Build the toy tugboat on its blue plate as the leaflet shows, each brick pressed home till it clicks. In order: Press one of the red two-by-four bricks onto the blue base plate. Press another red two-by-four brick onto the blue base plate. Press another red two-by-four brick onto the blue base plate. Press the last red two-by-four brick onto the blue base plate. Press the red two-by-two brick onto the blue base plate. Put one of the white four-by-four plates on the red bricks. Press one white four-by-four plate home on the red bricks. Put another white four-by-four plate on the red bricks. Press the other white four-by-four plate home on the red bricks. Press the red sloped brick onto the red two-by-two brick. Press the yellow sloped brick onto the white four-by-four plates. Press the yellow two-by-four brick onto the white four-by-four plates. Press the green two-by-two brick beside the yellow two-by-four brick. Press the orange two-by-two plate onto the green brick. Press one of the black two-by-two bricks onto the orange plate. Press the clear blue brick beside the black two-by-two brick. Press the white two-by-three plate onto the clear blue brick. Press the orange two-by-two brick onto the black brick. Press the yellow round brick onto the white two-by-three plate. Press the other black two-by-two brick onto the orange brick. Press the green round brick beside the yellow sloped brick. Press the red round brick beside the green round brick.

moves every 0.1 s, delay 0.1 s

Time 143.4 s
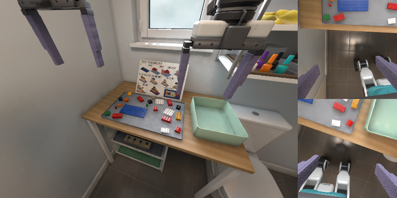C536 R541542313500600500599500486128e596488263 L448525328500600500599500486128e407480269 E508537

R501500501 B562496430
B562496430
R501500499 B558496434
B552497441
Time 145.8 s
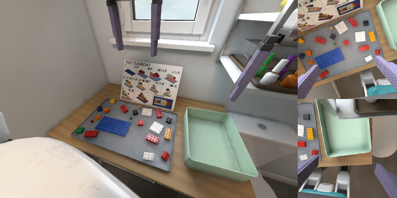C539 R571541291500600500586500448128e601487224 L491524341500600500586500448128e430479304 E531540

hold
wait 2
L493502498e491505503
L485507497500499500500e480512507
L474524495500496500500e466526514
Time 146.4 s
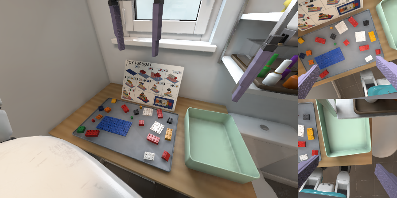C539 R571541291500600500585500448128e601487223 L490524341500600500585500448128e428480304 E531540

L466540494500493500460e456537514
L464549493499491500460e454541510
L464550492499491500460e456544506
L464550492500492500500
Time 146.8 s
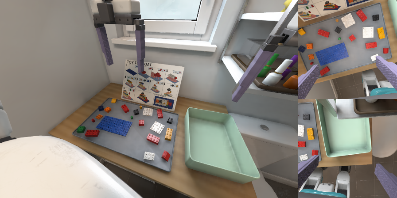C539 R571541291500600500585500448128e601487223 L477539339500600500590500456128e411494309 E531540

L464551493500492500460e462549498
L464551493499491501475e466551495
L464551492499491501500
L464551492500492500500
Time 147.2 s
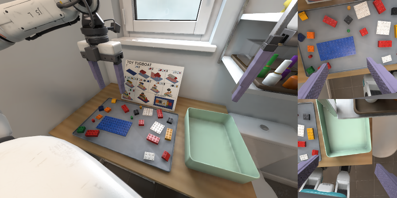C539 R571541291500600500585500448128e601487223 L461562335500600500595500469078e394516308 E531540

L464550493500492500500
L465550493499491500500
L465551492499491501500e479545466
L464551492500492501500e480533459
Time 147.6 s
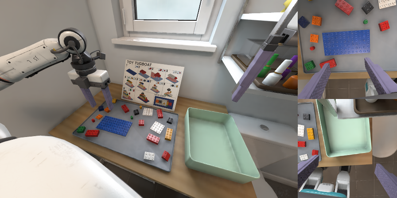C539 R571541291500600500585500448128e601487223 L444587332501600500599499483078e380545294 E531540

L464550493500492501500e481522455
L467548493500492501500e485514458
L471545494500493500500
L480535496500495500500
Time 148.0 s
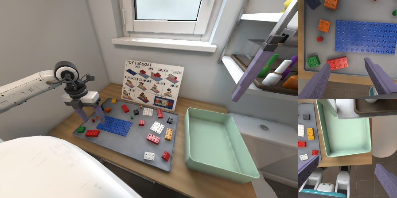C539 R571541291500600500585500448128e601487223 L429609328500600500600500495078e373552276 E531540

L489522498501497501500
L496511499
L499503499500499500500
L500500500
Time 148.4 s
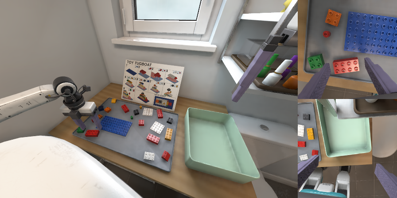C539 R571541291500600500585500448128e601487223 L424617328500600500600500499078e372553273 E531540

hold
hold
L499501497
L498503494500501500500
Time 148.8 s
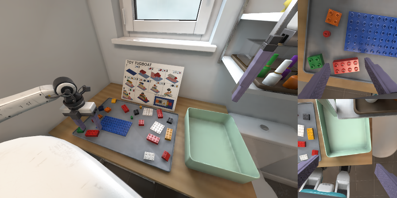C539 R571541291500600500585500448128e601487223 L424617327500600500600500500078e372553272 E531540

L497506494
L498508495
L499512497e500504496
L499514499
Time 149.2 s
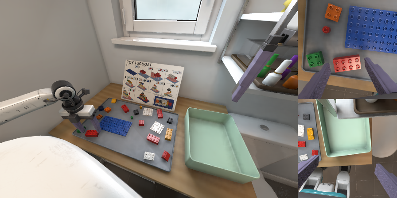C539 R571541291500600500585500448128e601487223 L423621325500600500600500499078e372553270 E531540

L500512501
L500508500
L500504500
hold
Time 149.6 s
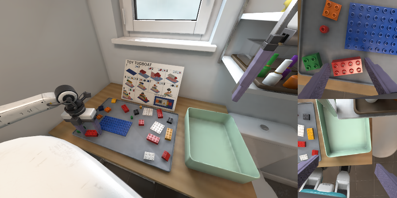C539 R571541291500600500585500448128e601487223 L423625325500600500600500499078e372553270 E531540

hold
L500500500500500500473
hold
hold
hold
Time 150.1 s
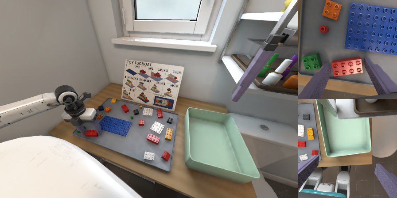C539 R571541291500600500585500448128e601487223 L423625325500600500600500499063e372553270 E531540

hold
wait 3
L501490500
L505480502500501500500
L519476511500505500500e505493526
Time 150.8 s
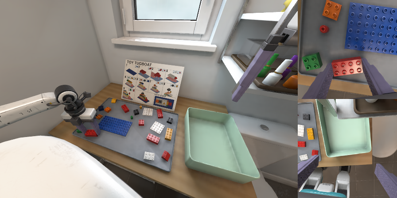C539 R571541291500600500585500448128e601487223 L423622325500600500600500499062e372553271 E531540

L533478520500511500500e510486545
L541491524500515500500e515476554
L541505523500515500500
L530512516500512500500
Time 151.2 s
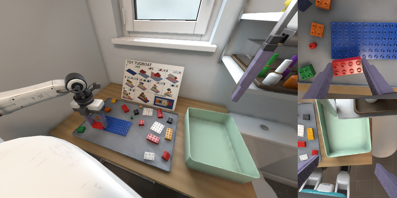C539 R571541291500600500585500448128e601487223 L436615332500600500599500484062e376546287 E531540

L517512510500507499500
L507508504
L502503501501501499500
hold
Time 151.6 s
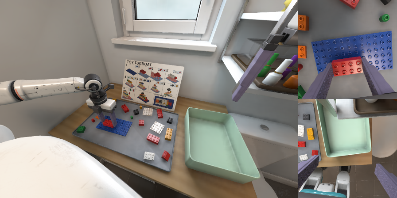C539 R571541291500600500585500448128e601487223 L445619337500600500596500473062e381540298 E531540

hold
L500503499
L500506498
L500506499
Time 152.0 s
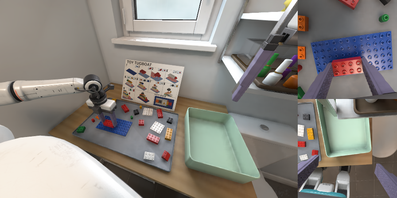C539 R571541291500600500585500448128e601487223 L445620337500600500596500472062e381541298 E531540

L500504500
L500504500
L500503500
L499503500
